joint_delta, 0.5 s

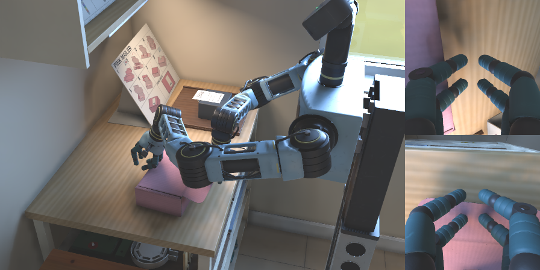R joints 52 14 -75 111 -130 106 171, 353 19 78, 10 -1 -100, -8 100 -1, 14, tips 19 -15 131, 19 15 131, -19 16 131, -19 -15 131. L joints 77 16 -91 76 -124 70 64, 601 28 84, 43 -2 -90, 90 -5 43, 13, tips 18 15 131, 19 -14 131, -19 -14 131, -19 15 131. Torso joints 764. Base. Camera 70 1157 1062, 23 -79 -58, -96 -29 1

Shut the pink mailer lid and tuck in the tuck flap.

R492504489448485454463501t500500500i500501500m500500499r500499501 L498499499497499498500505t500500500i500496501m500496502r500500500 B500500500
